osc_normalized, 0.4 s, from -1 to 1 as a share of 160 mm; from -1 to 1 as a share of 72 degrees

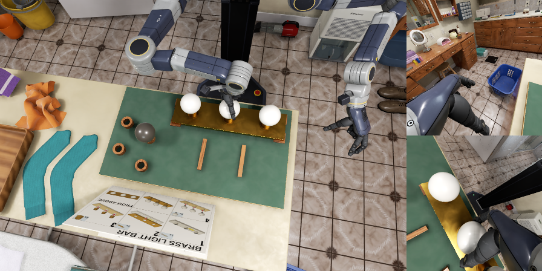R 415 6 1001, 39 16 -91, -83 -35 -42, 90, tips 15 -6 125, 23 98 127, 6 100 125, -10 40 66, -21 39 60. L 505 396 1017, 31 -29 -91, -67 -74 0, 96, tips 15 11 124, 24 -102 126, 6 -104 125, -10 -40 66, -21 -39 60. Base. Camera 841 16 1895, -32 -10 -94, -13 99 -6

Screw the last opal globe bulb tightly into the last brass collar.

[-0.002, 0.001, 0.000, -0.002, 0.002, -0.057, -0.59, -0.003, 0.041, 0.005, -0.004, 0.002, 0.004, 0.000, -0.023, 0.000, 0.000, 0.000, 0.000, -0.001, 0.003, -0.006, 0.000, 0.000, 0.000, 0.000, 0.000, 0.000, -1.00, 0.000, 0.000, 0.000, 0.000, 0.000, 0.000, 0.000, 0.000, 0.000, 0.000, 0.000, 0.000, 0.000, 0.000, 0.000, 0.000, 0.000, 0.000]
